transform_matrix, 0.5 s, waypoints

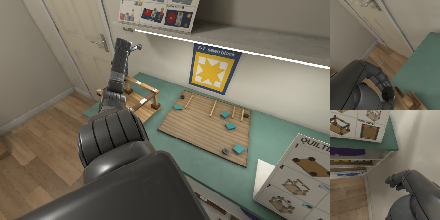R 277 -376 204, -25 4 -97, 95 -16 -26, 96, tips 15 -12 123, 21 106 124, 4 106 125, -13 107 122, -28 104 102. L 155 863 169, 0 0 -100, 22 -98 0, 21, tips 16 -29 124, 24 -65 125, 6 -64 125, -10 -40 64, -21 -39 58. Base. Head 62 46. Camera 28 73 618, 32 61 -72, 88 -47 0
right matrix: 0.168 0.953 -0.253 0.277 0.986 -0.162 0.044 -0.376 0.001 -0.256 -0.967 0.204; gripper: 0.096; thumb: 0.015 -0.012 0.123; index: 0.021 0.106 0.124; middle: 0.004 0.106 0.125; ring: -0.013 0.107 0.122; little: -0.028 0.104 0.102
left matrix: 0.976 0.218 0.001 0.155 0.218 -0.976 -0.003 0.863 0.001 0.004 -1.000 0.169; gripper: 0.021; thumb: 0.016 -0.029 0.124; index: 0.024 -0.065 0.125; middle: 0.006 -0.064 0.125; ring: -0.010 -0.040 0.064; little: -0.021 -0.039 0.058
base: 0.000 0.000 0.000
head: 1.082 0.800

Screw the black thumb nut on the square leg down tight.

right matrix: 0.168 0.953 -0.253 0.277 0.986 -0.162 0.044 -0.375 0.001 -0.256 -0.967 0.204
left matrix: 0.656 -0.755 0.001 0.152 -0.755 -0.656 0.001 0.864 0.000 -0.001 -1.000 0.169; gripper: 0.005; thumb: 0.015 -0.044 0.119; index: 0.023 -0.058 0.123; middle: 0.006 -0.055 0.122; ring: -0.010 -0.040 0.059; little: -0.021 -0.039 0.054
